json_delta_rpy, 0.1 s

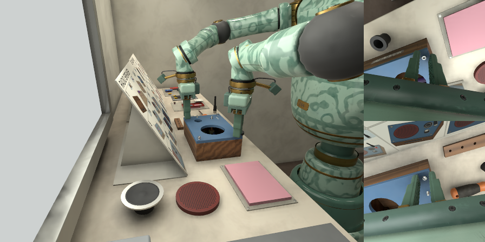R 517 -94 883, -1 0 -100, 7 -100 -1, 18. L 376 66 882, 2 0 -100, 45 89 0, 18. Base. Camera 556 629 1145, -3 -93 -37, -100 4 -3

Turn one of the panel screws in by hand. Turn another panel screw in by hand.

{"right": {"position": {"x": -0.5, "y": -0.6, "z": 0.3}, "rotation": {"roll": 0.3, "pitch": 0.0, "yaw": 11.8}}, "left": {"position": {"x": -1.0, "y": -0.3, "z": -0.3}, "rotation": {"roll": -0.4, "pitch": 0.0, "yaw": 11.8}}}
